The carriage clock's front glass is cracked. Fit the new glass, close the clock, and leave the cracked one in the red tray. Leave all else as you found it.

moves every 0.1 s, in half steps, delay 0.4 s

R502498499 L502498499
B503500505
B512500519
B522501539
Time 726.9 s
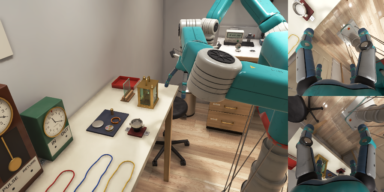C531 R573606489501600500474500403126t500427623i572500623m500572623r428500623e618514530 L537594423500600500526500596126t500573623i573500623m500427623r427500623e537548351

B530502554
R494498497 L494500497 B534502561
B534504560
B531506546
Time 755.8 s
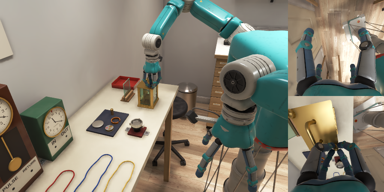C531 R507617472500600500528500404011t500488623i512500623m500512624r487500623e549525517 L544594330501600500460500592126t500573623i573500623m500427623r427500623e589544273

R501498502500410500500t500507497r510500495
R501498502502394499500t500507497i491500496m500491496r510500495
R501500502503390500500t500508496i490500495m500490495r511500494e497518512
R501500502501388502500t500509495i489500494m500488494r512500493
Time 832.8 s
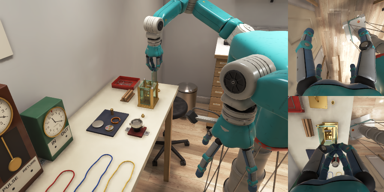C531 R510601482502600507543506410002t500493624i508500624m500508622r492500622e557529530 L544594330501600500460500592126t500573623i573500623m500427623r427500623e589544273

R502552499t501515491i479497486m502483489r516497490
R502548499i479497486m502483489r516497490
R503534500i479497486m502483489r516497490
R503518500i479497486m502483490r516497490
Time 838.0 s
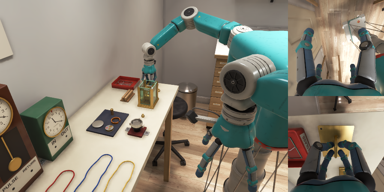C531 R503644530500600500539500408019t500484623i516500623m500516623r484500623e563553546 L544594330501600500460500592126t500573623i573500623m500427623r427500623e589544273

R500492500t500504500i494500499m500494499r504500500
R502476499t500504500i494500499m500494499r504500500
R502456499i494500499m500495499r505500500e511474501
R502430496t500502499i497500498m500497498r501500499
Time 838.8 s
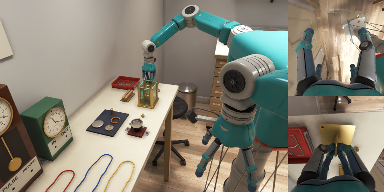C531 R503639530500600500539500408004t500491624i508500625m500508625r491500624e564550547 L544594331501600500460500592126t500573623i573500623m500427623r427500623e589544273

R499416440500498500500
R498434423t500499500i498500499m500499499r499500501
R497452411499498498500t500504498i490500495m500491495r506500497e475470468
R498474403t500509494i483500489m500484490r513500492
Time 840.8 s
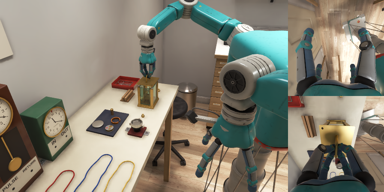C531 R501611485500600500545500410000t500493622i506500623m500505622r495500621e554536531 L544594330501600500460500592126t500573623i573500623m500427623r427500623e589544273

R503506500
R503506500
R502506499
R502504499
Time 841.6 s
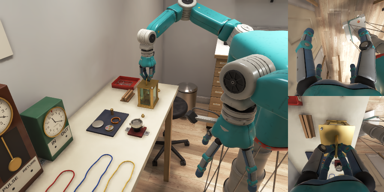C531 R501616485500600500546500411000t500494622i506500623m500505622r495500621e553538531 L544594331501600500460500592126t500573623i573500623m500427623r427500623e589544273

Rt500494501i506500500m500506501r493500502
Rt500489501i511500500m500511500r489500501
Rm500510500r490500501
hold
hold
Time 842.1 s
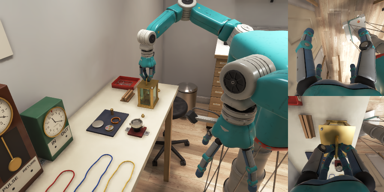C531 R501616485500600500546500411000t500493622i507500623m500506623r494500622e552538531 L544594330501600500460500592126t500573623i573500623m500427623r427500623e589544273

hold
R502492499
R502472499
R503450500500498500500
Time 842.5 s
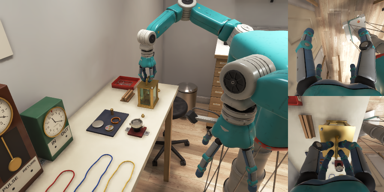C531 R501616486500600500546500411021t500482623i517500623m500517623r483500623e552538531 L544594330501600500460500592126t500573623i573500623m500427623r427500623e589544273

R505442506500496500500
R511450517500488500500
R523474543500456500500e536492533
R538500569500422500500e551506552
R546528581501402502500e558522561
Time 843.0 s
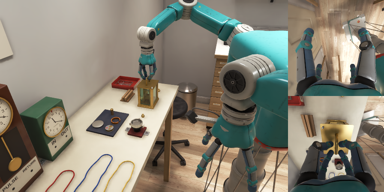C531 R501611485500600500546500411022t500482623i518500623m500518623r482500623e554536531 L544594330501600500460500592126t500573623i573500623m500427623r427500623e589544273

R547548583501392502500e554532557
R541564575500388500500e547534547
R534578563502388499500e535532536
R527590550502390499500
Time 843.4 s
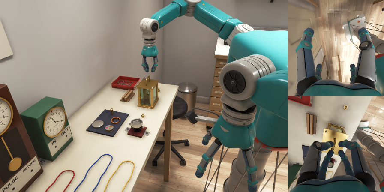C531 R506605494500600500572500431022t500482623i518500623m500518623r482500623e561534538 L544594330501600500460500592126t500573623i573500623m500427623r427500623e589544273

R520594538502392499500
R513590523500400500500
R507578512501416502500
R504550505501448502500
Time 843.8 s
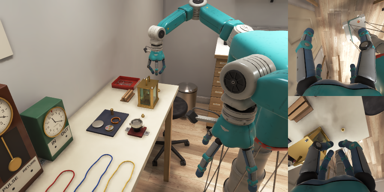C531 R514619510500600500600500505022t500482623i518500623m500518623r482500623e571541549 L545594331501600500460500592126t500573623i573500623m500427623r427500623e589544273

R503524500500476500500
R503508500
hold
hold
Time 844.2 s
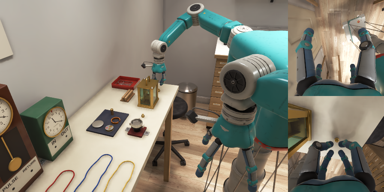C531 R517639516500600500571500570022t500482623i518500623m500518623r482500623e571550551 L544594331501600500460500592126t500573623i573500623m500427623r427500623e589544273

hold
R498516501
R498534501e484510492
R498532501
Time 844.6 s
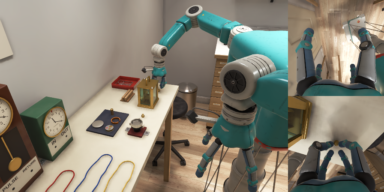C531 R518643516500600500563500578022t500482623i518500623m500518623r482500623e570551551 L544594330501600500460500592126t500573623i573500623m500427623r427500623e589544273

R499520498
hold
R503500500
hold
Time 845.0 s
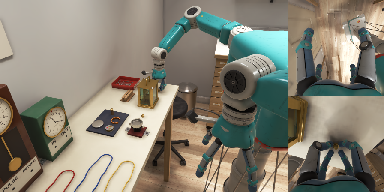C531 R518647516500600500563500577022t500482623i518500623m500518623r482500623e568553550 L545594331501600500460500592126t500573623i573500623m500427623r427500623e589544273

hold
Rt500505500i495500500m500495500r505500500
hold
Rt500505500i495500500m500495500r505500500
Rt500505500i495500500m500494500r505500500
R500500500t500501500i495500500m500499500r501500500
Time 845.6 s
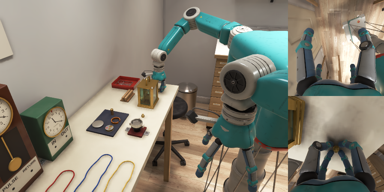C531 R517649516500600500563500577022t500482623i518500623m500518623r483500623e567554549 L544594330501600500460500592126t500573623i573500623m500427623r427500623e589544273

Rt500504498i494500497m500493497r506500497
Rt500508495i488500493m500487493r513500493
Rt500512492i484500489m500483489r518500489
Rt500511493i484500490r517500490
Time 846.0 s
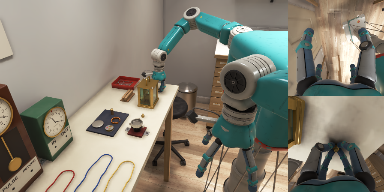C531 R517649516500600500563500577014t500487624i514500623m500514624r486500623e567554549 L545594330501600500460500592126t500573623i573500623m500427623r427500623e589544273

Rt500510494i485500491m500484491
Rr516500491
hold
hold
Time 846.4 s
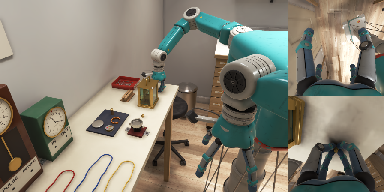C531 R517649516500600500563500577010t500488622i512500623m500512623r488500623e567554549 L544594330501600500460500592126t500573623i573500623m500427623r427500623e589544273

R500476500500496500500
R499454498500488500500
R492438493500454500500
R485434487500420500500
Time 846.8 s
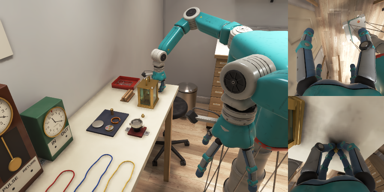C531 R517649516500600500563500577010t500488622i512500622m500512623r488500623e567554549 L545594330501600500460500592126t500573623i573500623m500427623r427500623e589544273

R480434480500404500500
R476436478500400500500e491478489
R474438477500398500500
R473440475500398500500
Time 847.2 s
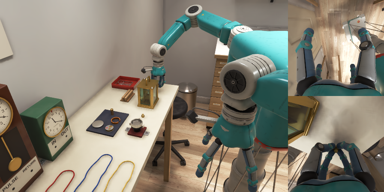C531 R516642516500600500550500587010t500488622i512500622m500512623r488500623e569551550 L545594330501600500460500592126t500573623i573500623m500427623r427500623e589544273

R470442475500398500500
R468442475500398500500
R468446472500398500500e474488477
R465452469500398500500e471488472
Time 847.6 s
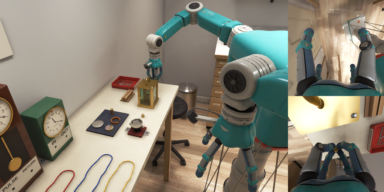C531 R511628511500600500479500598010t500488622i512500622m500512623r488500623e568546548 L544594330501600500460500592126t500573623i573500623m500427623r427500623e589544273

R463466468501404502500
R464486470501412502500
R477512480500438500500
R492528493500464500500
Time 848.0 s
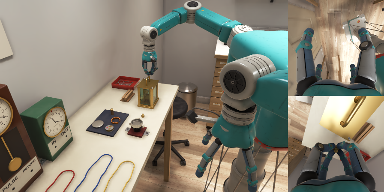C531 R503615505500600500412500548010t500488622i512500622m500512623r488500623e563544544 L544594331501600500460500592126t500573623i573500623m500427623r427500623e589544273

R500522500500484500500
hold
R502498499
hold
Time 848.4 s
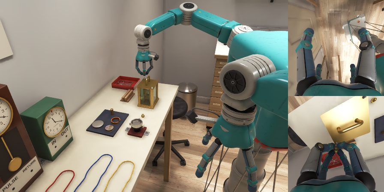C531 R497615499500600500400500494010t500488622i512500622m500512623r488500623e557546539 L544594330501600500460500592126t500573623i573500623m500427623r427500623e589544273

R502496499501494502500
R500498497501460502500
R501498494500432500500
R502500496500462500500
R502502499500512500500e498496497
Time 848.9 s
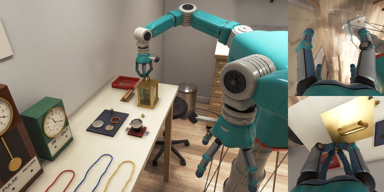C531 R496617499500600500400500490010t500488622i512500622m500512623r488500623e556547539 L544594330501600500460500592126t500573623i573500623m500427623r427500623e589544273

R503504500500552500500
R502504499500574500500
R503504500500582500500
R501502502500582500500
